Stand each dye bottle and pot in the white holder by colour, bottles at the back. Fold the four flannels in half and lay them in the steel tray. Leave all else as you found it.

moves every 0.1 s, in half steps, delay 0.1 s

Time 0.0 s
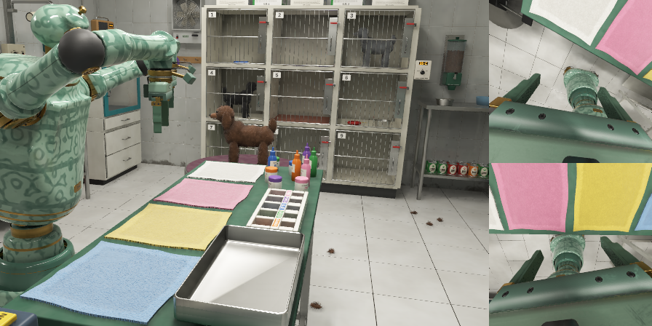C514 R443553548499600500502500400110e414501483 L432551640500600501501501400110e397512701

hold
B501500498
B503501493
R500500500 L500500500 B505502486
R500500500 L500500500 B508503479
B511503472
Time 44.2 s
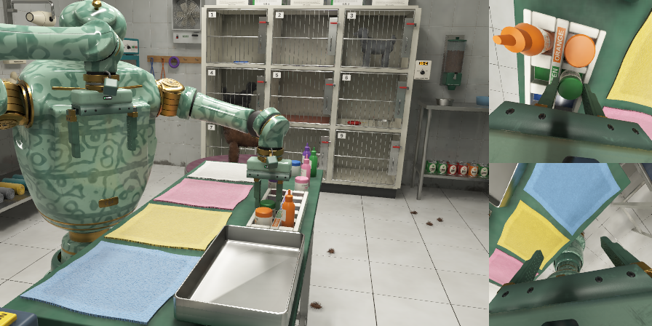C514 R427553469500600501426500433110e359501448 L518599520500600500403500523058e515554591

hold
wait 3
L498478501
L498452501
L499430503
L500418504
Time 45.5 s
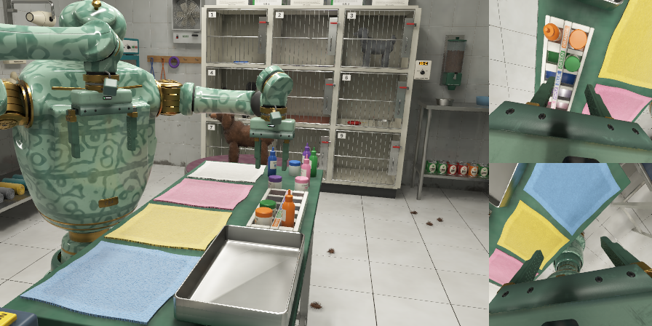C514 R427553469500600501426500433110e359501448 L521573527500600500403500523058e517537596

L539496597
L539500597
L539502597
L538500595
L538500595
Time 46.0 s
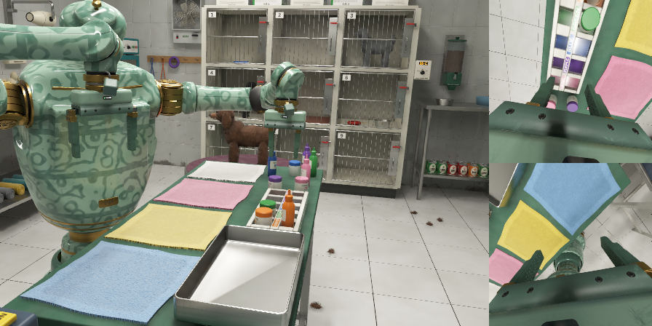C514 R427553469500600501426500433110e359501448 L532572555500600500403500523058e513536624

L539500597
L541500596501498497497
L541500596
L538500595500500500500
L539500597
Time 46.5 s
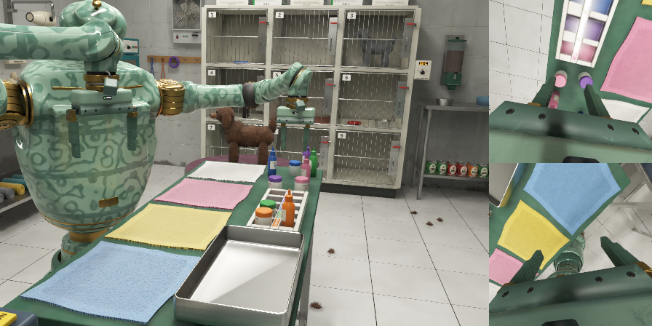C514 R427553469500600501426500433110e359501448 L541572579500600500403500523055e506534639

L538498595
L538498595
L538498595
L539500597
L539502597501500497500
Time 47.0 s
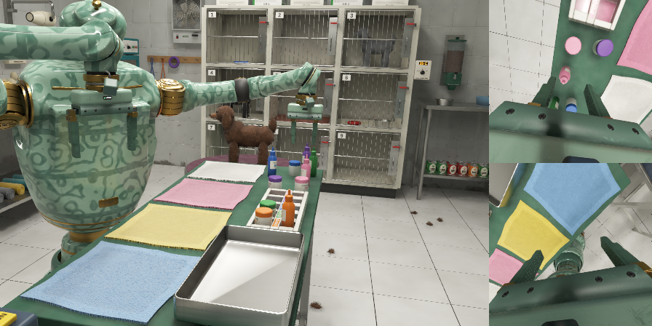C514 R427553469500600501426500433110e359501448 L552571605499600499403500523055e497531650

L541506596
L539512592
L534518581
L529522571
L521522554
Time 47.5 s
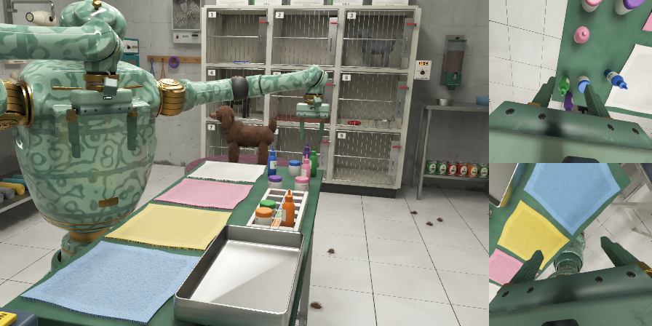C514 R427553469500600501426500433110e359501448 L562575633500600499403500523055e494530653

L515518537
L508508518
hold
hold
L500500500
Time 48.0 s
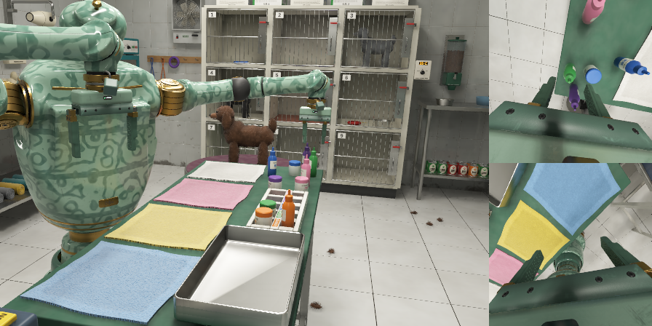C514 R427553469500600501426500433110e359501448 L565578640500600500403500523055e495531653

hold
L500502500
L500512500
L500526500
L500544500
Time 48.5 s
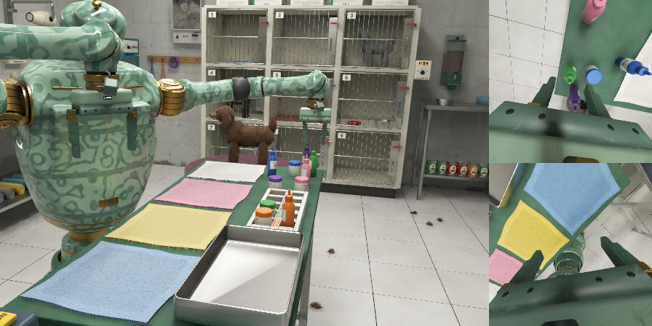C514 R427553469500600501426500433110e359501448 L565579640500600500403500523055e495531653

L500556500502500499496
L500562500
L500560500500500500497
L500546500
L500528500
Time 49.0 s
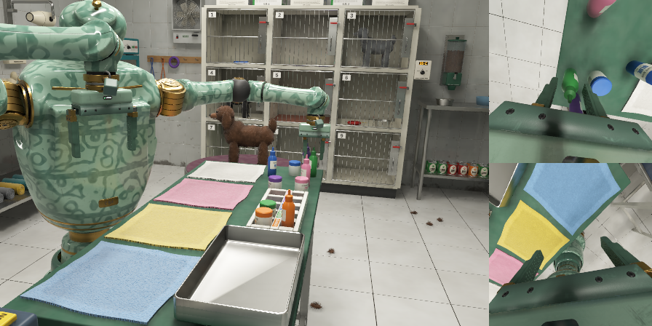C514 R427553469500600501426500433110e359501448 L565595640500600500403500523048e495532653

L500512500
hold
hold
L498498501500500500497
hold
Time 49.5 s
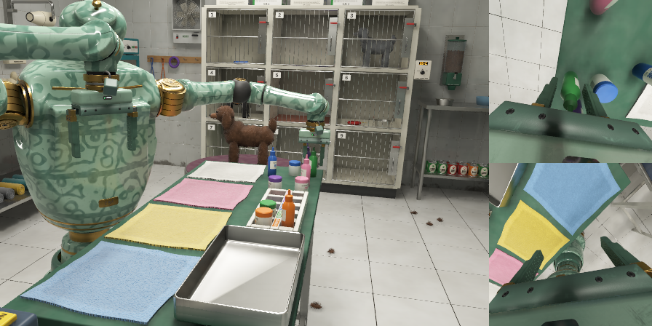C514 R427553469500600501426500433110e359501448 L566598640500600500403500523045e495532652

L498498501500500500497
hold
L500500500500500500497
hold
L500500500500500500497
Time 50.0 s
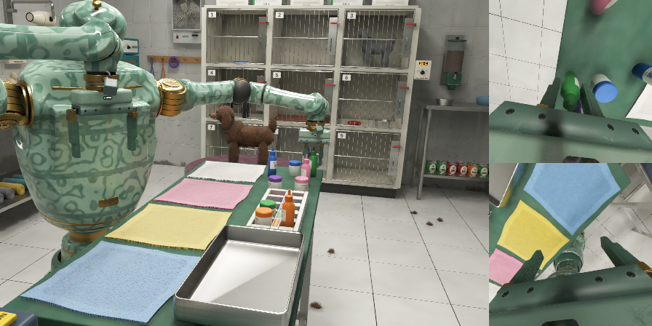C514 R427553469500600501426500433110e359501448 L566598640500600500403500523039e495532652

L498498501
L498498501499500498497
hold
L500498500500500500497
hold
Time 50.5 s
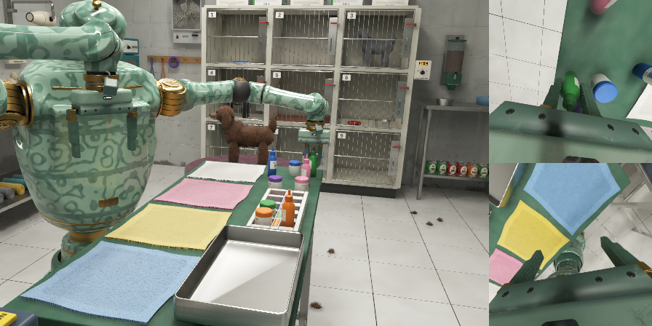C514 R427553469500600501426500433110e359501448 L565598640500600500403500523032e495532653

L500500500500500500497
hold
L498500501500500500497
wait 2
L498478501
L498454501
L500430500e497502504
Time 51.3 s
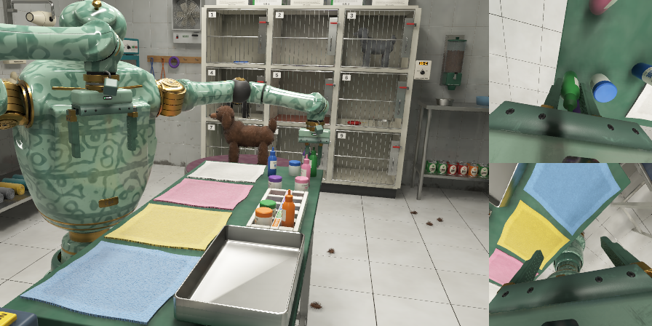C514 R427553469499600501426500433110e359501448 L565596640500600500403500523031e495532653

L500416500
L497406499
L495404494
L487412473499502503500
L480430448
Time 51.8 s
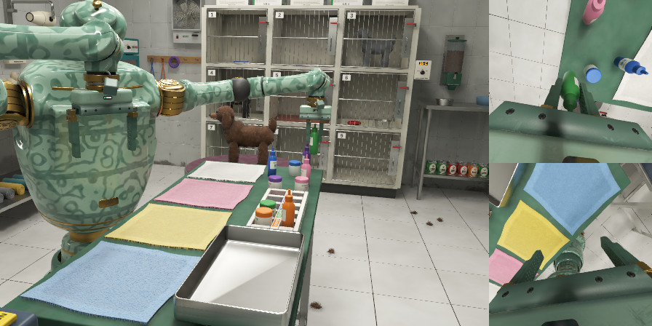C514 R427553469500600501426500433110e359501448 L565574639501600500403501523031e495531653

L473460424
L467484410
L463496402
L462500401
L462500401
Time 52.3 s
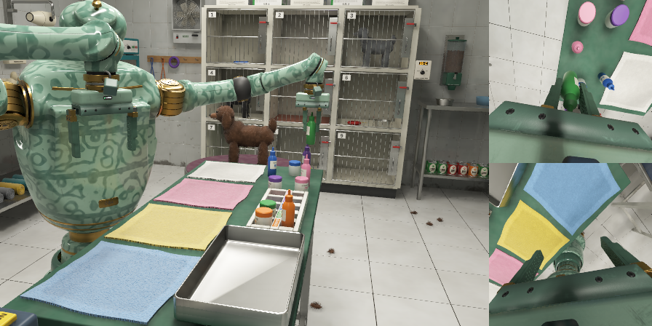C514 R427553469499600501426500433110e359501448 L558564619500600501403500523031e497531650

L462500401
L464502400
L467506401
L469508402
L472512403e533512447
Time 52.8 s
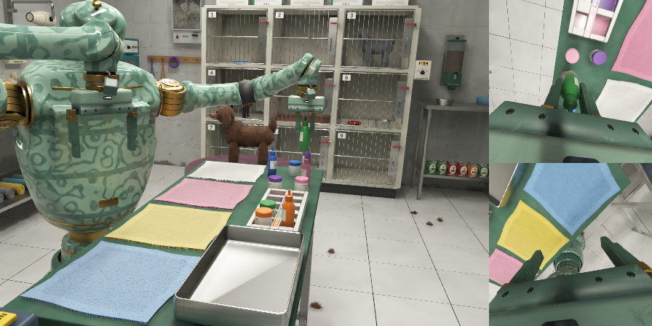C514 R427553469500600501426500433110e359501448 L550565592500600500403500523031e504534642

L475516404e532508441
L477516403
L478518402
L478518402
L477516403
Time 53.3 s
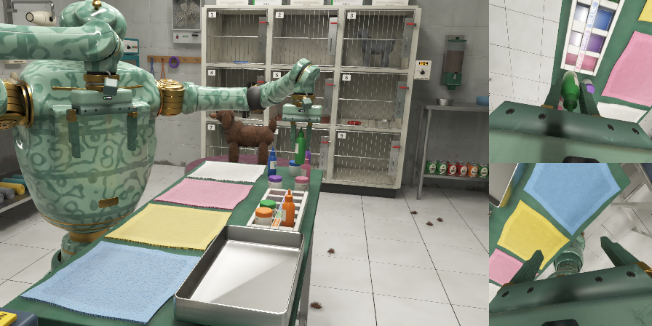C514 R427553469500600501426500433110e359501448 L543569565500600500403500523031e512537625

L477516405500500500500
L477516403
L478518402
L478526406
L478534411
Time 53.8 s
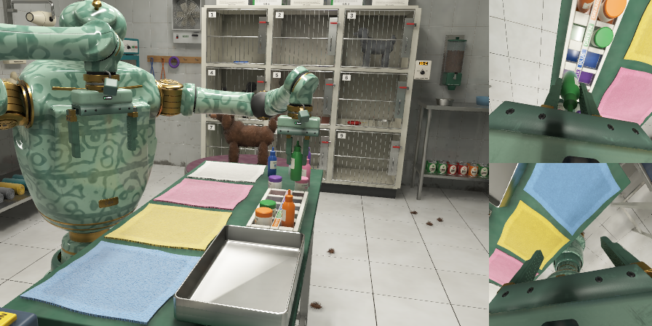C514 R427553469500600501426500433110e359501448 L537575535500600501403500523031e517541598

L482542424
L485544441
L489540459498500501500e489534463
L494530472
L496516486
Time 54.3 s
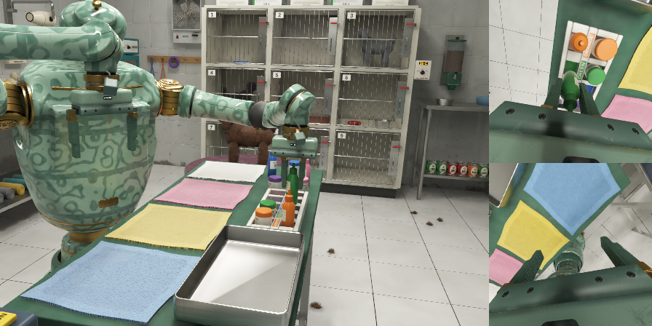C514 R427553469500600501426500433110e359501448 L534586518500600500403500523031e515547586

L498504496
hold
hold
L498500501
L498502501
L499504503
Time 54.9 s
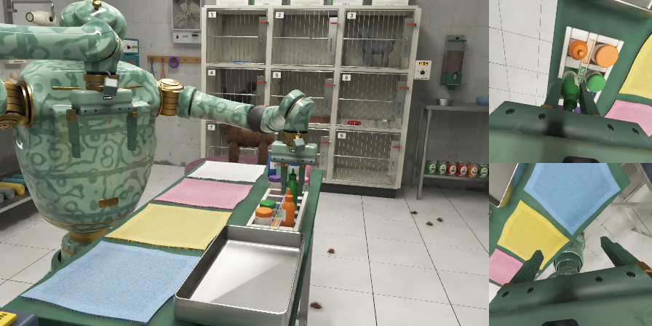C514 R427553469500600501426500433110e359501448 L533588516500600500403500523031e515549584

L501508502
L500510500
L498510501499498498500
L498510501
L499508503500500500500
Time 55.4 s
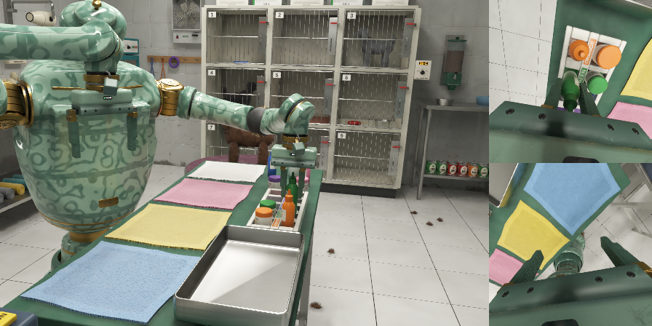C514 R427553469500600501426500433110e359501448 L533591517500600500403501523031e514551585

L501508502
L500510500
L498510501
L498510501
L498510501
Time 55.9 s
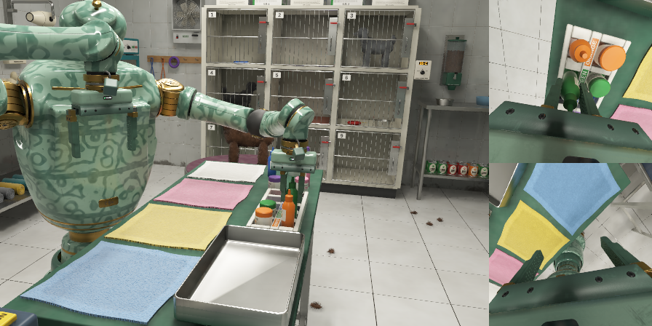C514 R427553469500600501426500433110e359501448 L533594517500600500403500523031e514553585

L500510500
L500510500
L498508501
L498508501
L500506500
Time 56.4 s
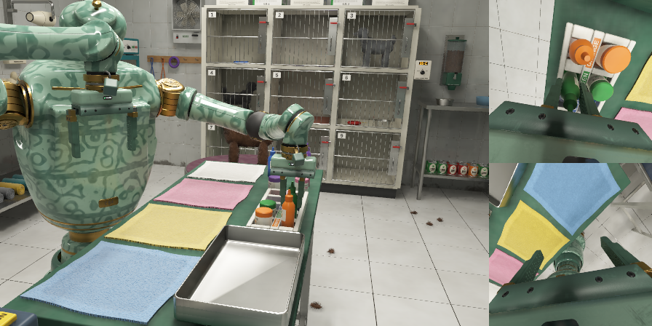C514 R427553469500600501426500433110e359501448 L533597517500600500403500523031e514554585

L498498501
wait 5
L500498500500500500512
hold
hold
hold
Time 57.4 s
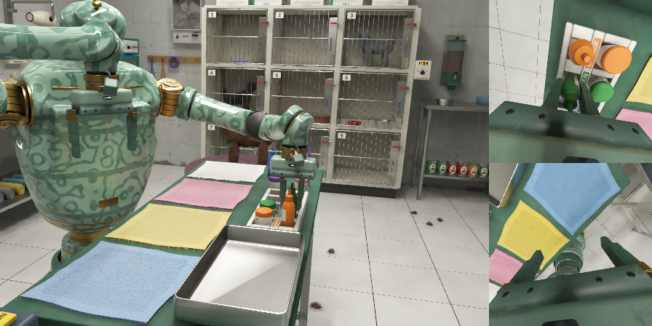C514 R427553469500600501426500433110e359501448 L533597517500600500403500523031e514554585

hold
hold
hold
hold
L501478502
L499454503
